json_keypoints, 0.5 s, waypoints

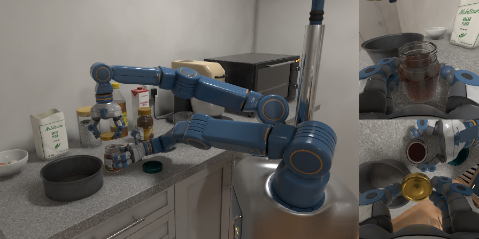R 630 -135 177, -3 0 -100, -100 -1 3, 48, tips 0 -42 115, 16 28 117, -16 29 117. L 627 -192 53, 93 36 -11, 36 -93 -1, 60, tips 0 42 115, 15 -40 117, -15 -41 117. Camera 366 884 551, 0 -95 -31, -100 0 -1
{"right": {"points": [633.5, -134.7, 296.5, 663.5, -134.4, 175.4, 595.6, -134.9, 177.7], "thumb": [0.0, -41.8, 115.3], "index": [15.9, 28.1, 117.1], "middle": [-15.9, 29.4, 117.2]}, "left": {"points": [515.1, -234.6, 65.1, 640.8, -229.4, 52.2, 612.2, -154.5, 52.9], "thumb": [0.0, 42.2, 115.3], "index": [15.5, -40.2, 117.1], "middle": [-15.1, -41.2, 117.1]}}

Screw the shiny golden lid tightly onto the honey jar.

{"right": {"points": [635.0, -185.7, 250.5, 657.5, -185.3, 129.7, 604.6, -185.7, 131.4], "thumb": [0.0, -17.9, 107.4], "index": [5.8, 10.1, 108.1], "middle": [-5.9, 8.4, 107.2]}, "left": {"points": [514.7, -234.8, 65.0, 637.8, -222.6, 52.2, 614.5, -161.6, 52.7], "thumb": [0.0, 17.9, 107.6], "index": [15.2, -19.6, 111.3], "middle": [-15.1, -20.4, 112.0]}}
